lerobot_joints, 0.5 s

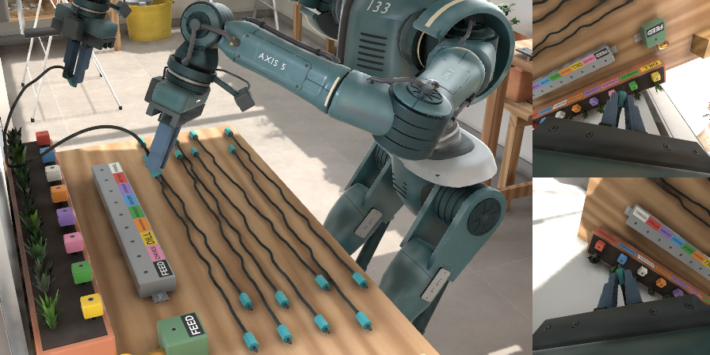R joints 106 25 -98 66 89 -83 -4, 636 -174 248, 33 -5 -94, -65 71 -27, 14. L joints 89 44 -71 92 73 -91 7, 577 234 242, 41 -1 -91, 55 80 23, 14. Torso joints 359. Base. Camera 767 1131 688, -33 -82 -46, -93 37 0
{"right_j1.pos": 106.2, "right_j2.pos": 24.9, "right_j3.pos": -97.8, "right_j4.pos": 65.6, "right_j5.pos": 89.1, "right_j6.pos": -82.7, "right_j7.pos": -3.7, "right_grip.pos": 12, "left_j1.pos": 88.8, "left_j2.pos": 44.4, "left_j3.pos": -70.6, "left_j4.pos": 91.8, "left_j5.pos": 73.0, "left_j6.pos": -91.2, "left_j7.pos": 7.2, "left_grip.pos": 12, "t1.pos": 359.2, "forward.pos": 0.0, "left.pos": 0.0, "turn_left.pos": 0.0}

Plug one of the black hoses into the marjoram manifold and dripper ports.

{"right_j1.pos": 104.1, "right_j2.pos": 26.2, "right_j3.pos": -94.0, "right_j4.pos": 65.6, "right_j5.pos": 85.6, "right_j6.pos": -71.2, "right_j7.pos": 9.6, "right_grip.pos": 0, "left_j1.pos": 83.0, "left_j2.pos": 35.7, "left_j3.pos": -70.5, "left_j4.pos": 98.6, "left_j5.pos": 59.0, "left_j6.pos": -80.1, "left_j7.pos": 36.9, "left_grip.pos": 0, "t1.pos": 360.4, "forward.pos": 0.1, "left.pos": 0.0, "turn_left.pos": 0.0}
